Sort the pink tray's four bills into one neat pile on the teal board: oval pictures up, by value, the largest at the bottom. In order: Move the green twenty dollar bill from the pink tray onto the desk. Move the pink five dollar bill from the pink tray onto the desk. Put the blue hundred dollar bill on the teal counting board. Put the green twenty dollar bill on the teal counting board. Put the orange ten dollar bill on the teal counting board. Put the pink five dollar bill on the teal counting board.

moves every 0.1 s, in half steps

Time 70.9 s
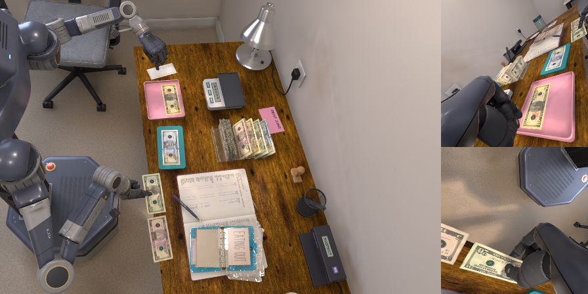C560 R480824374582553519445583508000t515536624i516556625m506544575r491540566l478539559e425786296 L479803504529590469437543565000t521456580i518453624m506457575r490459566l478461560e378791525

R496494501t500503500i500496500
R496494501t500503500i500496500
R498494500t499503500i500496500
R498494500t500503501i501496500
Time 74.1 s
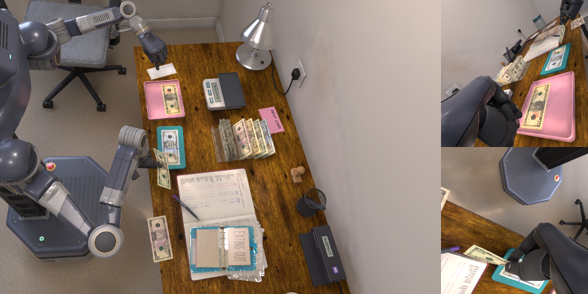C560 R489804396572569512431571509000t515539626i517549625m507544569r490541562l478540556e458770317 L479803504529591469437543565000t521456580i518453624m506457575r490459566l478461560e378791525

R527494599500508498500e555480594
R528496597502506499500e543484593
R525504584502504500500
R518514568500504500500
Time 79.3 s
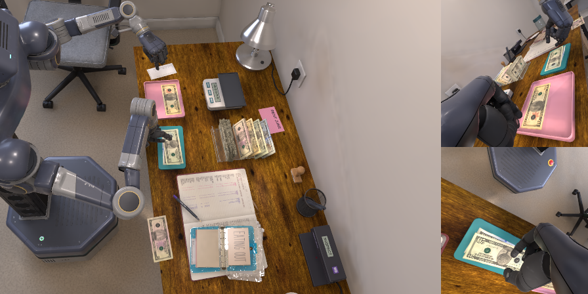C560 R492808423572568511431572509010t515529624i515565625m507544574r490540566l479539560e470768344 L479803504529590469437543565000t521456580i518453624m506457575r490459566l478461560e378791525

R472474495
R483484496
R492494498
hold
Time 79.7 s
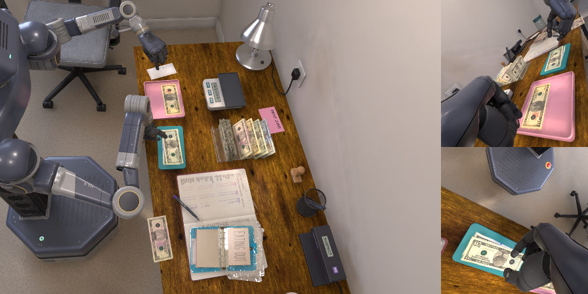C560 R488804423572568511431572509010t515529624i515565625m507544574r490540566l479539560e470767344 L479803504529590469437543565000t521456580i518453624m506457575r490459566l478461560e378791525

hold
R495502519500496500500t500499500 L509520488
R490504541500494502500i500502500e508494537 L520544478e513516491
R485508560500494502500e507492555 L527558474e515520487
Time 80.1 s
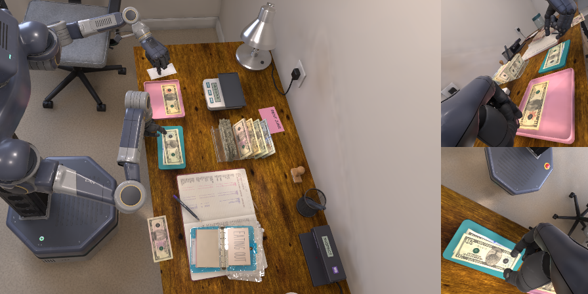C560 R487805429571569513430571507011t515528624i515565625m507544574r490540566l479539560e471766349 L482810501529590469437543565000t521456580i518453624m506457575r490459566l478461560e379793524

R482508574501492502500t501498500i500502500e504494567 L527560474e518524486
R483510580501490502500 L520552478
R486512583500490502500 L510540486
R492514584500494502500t500499500 L502532492
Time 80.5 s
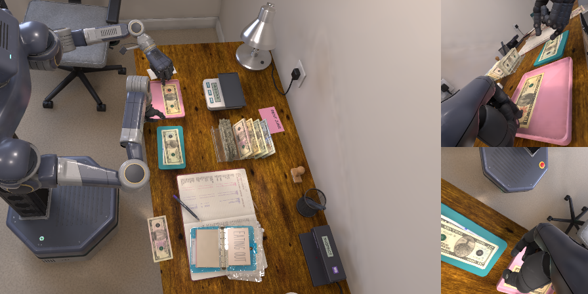C560 R484808447569571517428569502013t515527624i515567625m507544574r490540566l479539560e471765365 L486821498529590469437543565000t521456580i518453624m506457575r490459566l478461560e382798521

R496516583 L499530496
R500518578 L499518498
R503518571e482490568 L499504496
R505514555e483492552 L501502488
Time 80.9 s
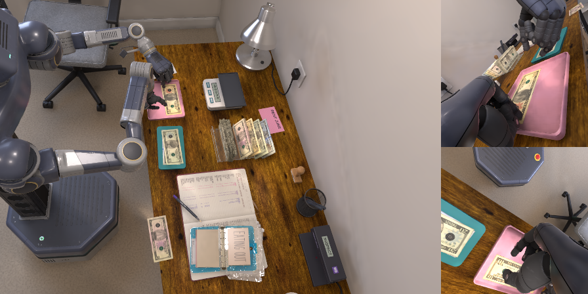C560 R485812464568571517428569502014t515526624i515567625m507544574r490540566l479539560e468764382 L486824497530590469437543565000t521456580i518453624m506457575r490459566l478461560e382800519

R503508538 L503502478i499499500
R500504518 L505502472
L505502472e502500499
L505502472e502498500
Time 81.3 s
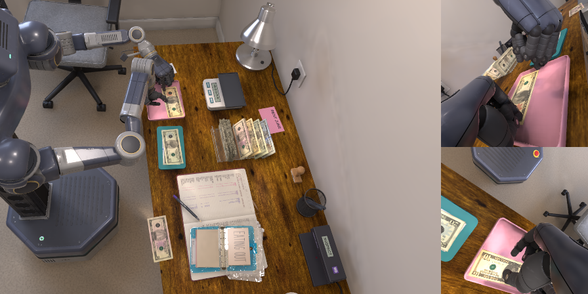C560 R485813468568571518428569502014t515526624i515567625m507544574r490540566l479539560e466764387 L487824492530590469437543565000t521456580i518455624m506457575r490459566l478461560e383801519

L504502474
L500502482
L498502491
Li499496501
hold
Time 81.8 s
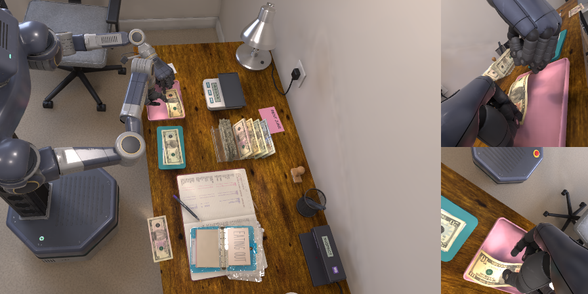C560 R485813468568571518428569502014t515526624i515567625m507544574r490540566l479539560e466764387 L488824490530590469437543565000t521456580i518454624m506457575r490459566l478461560e383801519

R500502498
R506516501 Li499495501
R512530503
R519528507
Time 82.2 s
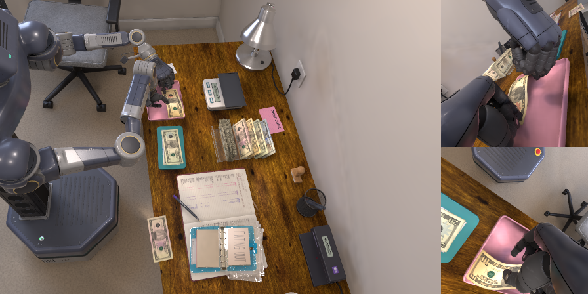C560 R487818469568571518428569502014t515526624i515567625m507544574r490540566l479539560e465766387 L488824490530590469437543565000t521456580i517454624m506457575r490459566l478461560e383801519

R526516510 Li499494502
R527506515
R522500518 L498500500i499494502
R515498522 L496494509
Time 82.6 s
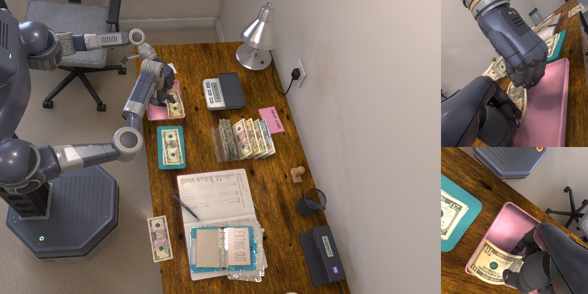C560 R493819473568571518428569502014t515526624i515567625m507544574r490540566l479539560e463766392 L488824490529590469437543565000t521456580i517449626m506457575r490459566l478461560e383801519

R508498525t500504500i500497500 L492484523
R501498515t500505500i500496500 L488462532i500502499
R495496503t500505500 L481440535i501504499
R494496499t500505500i500496500 L473430537e486466525
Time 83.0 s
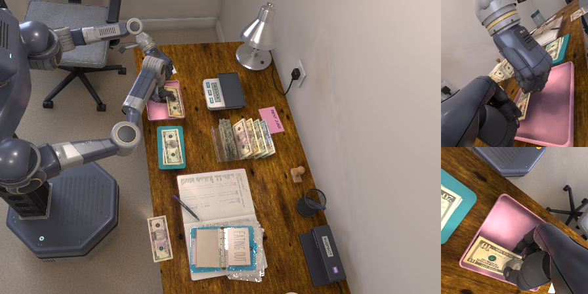C560 R493819476568571518428569502007t515531624i515563625m507544574r490540566l479539560e461765396 L485815497530590469437543565000t521456580i517450625m506457575r490459566l478461560e382798521

R496498499t499504500i500496500 L466430537e482464524
R494500501t499504500i500496500 L469442534e484472517
Rt500504500i501496500 L478458523
R494498499t500505500i500496500 L489478512
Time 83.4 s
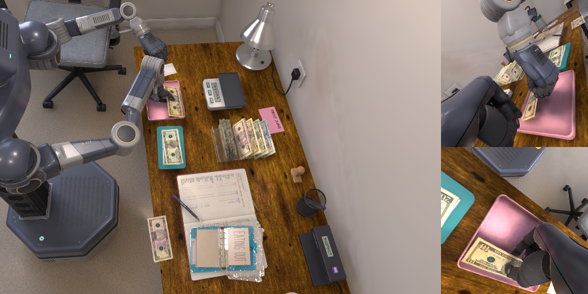C560 R493819476568571518428569502000t515536624i516558625m507544574r490540566l479539560e461765396 L479804504530590469437543565000t521456580i517452625m506457575r490459566l478461560e378791525

R494498499t500505500i500496500
R494498499t500505500i500496500 L499498498
R494498499t500505500i501495500
R494498501t500505500i501495500
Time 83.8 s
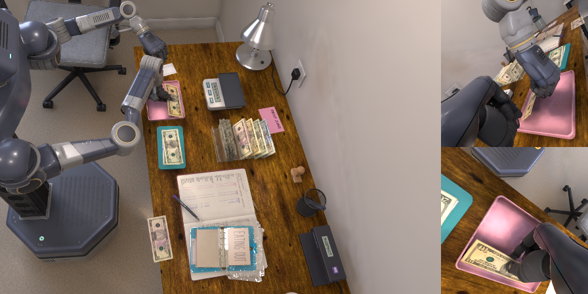C560 R492819476568571518428569502000t515541625i516554626m507544574r490540566l479539560e461765396 L479803504529590469437543565000t521456580i517452625m506457575r490459566l478461560e378791525

R496496501t500506500i501495500
R496484499i501494498
R499470496t500504498
R499460494499500504500t500507497i501491497m500500498r500500498l500501498
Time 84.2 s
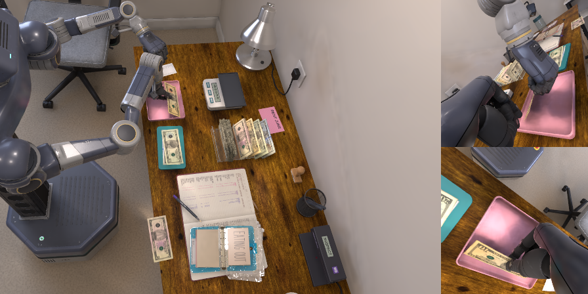C560 R492815476568571518428569502000t515542626i517554626m507544574r490540566l479539560e461763396 L479803504529590469437543565000t521456580i517452625m506457575r490459566l478461560e378791525

R500454492498500508500m500500497r500500497l500500498
R503446488498500510500m500500497l500500497
R504442484497500512500i501493498m500500497r500501498l500500498e501464502
R504448484497500512500r500501498l500501498
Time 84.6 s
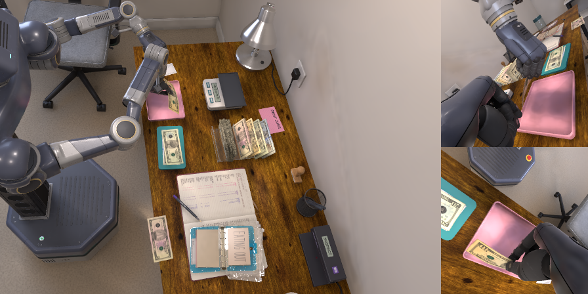C560 R492803474562577517422563501000t515541625i516552626m507544571r490541563l479539557e462757397 L479803504529590469437543565000t521456580i517452625m506457575r490459566l478461560e378791525

R503460488498500510500t501508498
R499478494
Rm500500499
hold
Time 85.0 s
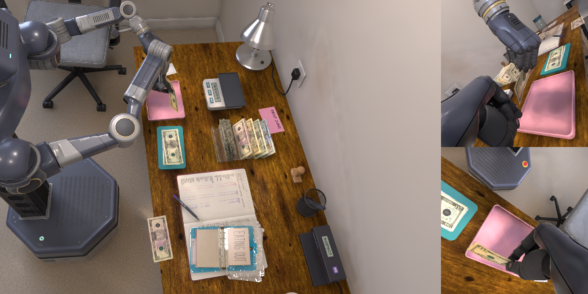C560 R492800473559579516420560500000t515541625i516552626m507544569r490541562l478540556e462754397 L479804504529590469437543565000t521456580i517452625m506457575r490459566l478461560e378791525

hold
hold
hold
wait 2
R500500473500502498500
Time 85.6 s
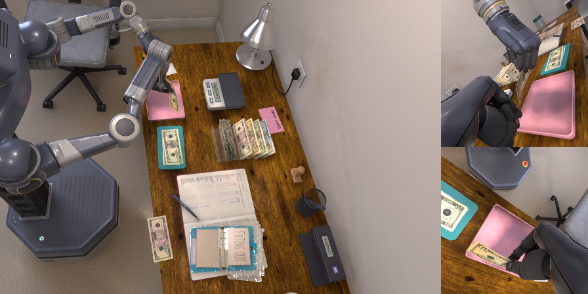C560 R492800473559579516420560500000t515541626i516552626m507544569r490541562l478540556e462754397 L479803504529590469437543565000t521456580i517452625m506457575r490459566l478461560e378791525

R503504445501504494500
R507506419502504492500
R509506405502504492500e536522402
R508506399502506490500e530516400
